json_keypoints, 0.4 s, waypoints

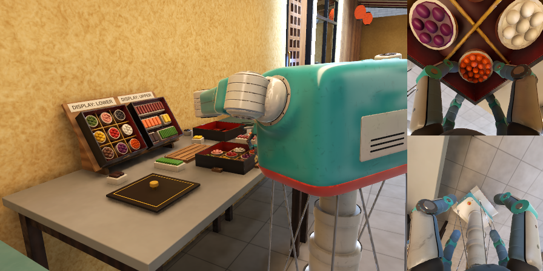R 356 -276 894, 0 -1 -100, -99 -10 0, 80, tips 0 -47 123, 47 0 123, 0 46 123, -46 0 123. L 427 -57 813, -1 0 -100, 87 49 -1, 59, tips 0 42 123, 40 0 123, 0 -30 121, -30 0 121. Base. Camera -535 688 1188, 87 -43 -24, -45 -89 -4
{"right": {"points": [355.8, -274.9, 1013.9, 405.0, -270.5, 893.7, 306.0, -280.8, 894.0], "thumb": [0.0, -46.7, 123.1], "index": [47.0, 0.0, 123.3], "middle": [0.0, 46.3, 123.0], "ring": [-46.4, 0.0, 123.0]}, "left": {"points": [427.6, -56.9, 933.4, 461.1, -37.9, 813.1, 392.5, -76.9, 813.7], "thumb": [0.0, 41.9, 123.0], "index": [39.9, 0.0, 122.9], "middle": [0.0, -30.5, 121.4], "ring": [-30.1, 0.0, 121.2]}, "base": [0.0, 0.0, 0.000]}

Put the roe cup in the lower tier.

{"right": {"points": [355.8, -274.5, 1013.8, 404.8, -270.8, 893.7, 306.1, -280.3, 894.0], "thumb": [0.0, -47.0, 123.1], "index": [46.8, 0.0, 123.3], "middle": [0.0, 45.7, 123.0], "ring": [-45.8, 0.0, 123.1]}, "left": {"points": [427.4, -56.5, 933.2, 463.0, -37.1, 813.0, 390.7, -77.5, 813.5], "thumb": [0.0, 41.2, 123.0], "index": [39.8, 0.5, 122.9], "middle": [0.0, -33.8, 122.0], "ring": [-33.5, 0.0, 121.9]}, "base": [-0.2, 0.0, 0.001]}
